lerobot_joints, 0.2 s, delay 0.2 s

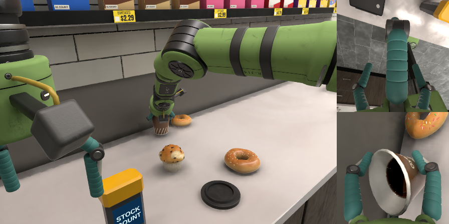R joints 97 23 133 62 -26 0 114, 491 -748 80, 24 -78 -58, -91 2 -41, 79. L joints 107 1 -90 72 -74 96 -109, 473 -61 243, 0 0 -100, 0 -100 0, 102. Torso joints 759. Camera 311 92 406, 16 -92 -35, -99 -15 -6
{"right_j1.pos": 97.0, "right_j2.pos": 23.4, "right_j3.pos": 133.2, "right_j4.pos": 61.7, "right_j5.pos": -26.3, "right_j6.pos": 0.4, "right_j7.pos": 114.5, "right_grip.pos": 78, "left_j1.pos": 107.1, "left_j2.pos": 1.4, "left_j3.pos": -89.9, "left_j4.pos": 71.9, "left_j5.pos": -73.8, "left_j6.pos": 95.7, "left_j7.pos": -108.6, "left_grip.pos": 100, "t1.pos": 758.9}

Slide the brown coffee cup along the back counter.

{"right_j1.pos": 97.0, "right_j2.pos": 11.6, "right_j3.pos": 122.6, "right_j4.pos": 91.1, "right_j5.pos": -20.0, "right_j6.pos": -27.8, "right_j7.pos": 113.2, "right_grip.pos": 76, "left_j1.pos": 107.1, "left_j2.pos": 1.6, "left_j3.pos": -89.9, "left_j4.pos": 72.2, "left_j5.pos": -73.9, "left_j6.pos": 95.6, "left_j7.pos": -108.5, "left_grip.pos": 100, "t1.pos": 759.0}
